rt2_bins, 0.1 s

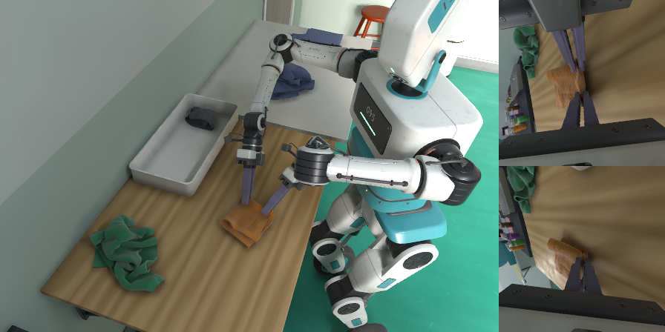R 459 -64 810, 20 65 -73, -51 -57 -65, 8. L 402 -12 810, 63 26 -73, -51 -56 -65, 8. Base. Camera 623 746 1788, -15 -70 -70, -98 18 3

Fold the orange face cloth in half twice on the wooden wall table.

0 128 128 128 128 128 128 247 128 128 128 128 128 128 247 128 128 128
